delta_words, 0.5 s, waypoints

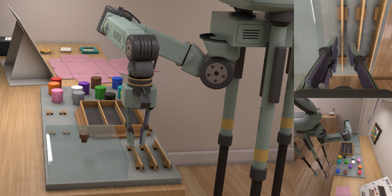R 2 501 1211, 0 100 0, 98 0 22, 20. Base. Camera 576, 2 30 95, 100 -6 0

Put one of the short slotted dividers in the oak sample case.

R left 1 down 34 near 2 tipaway 0 B500500500
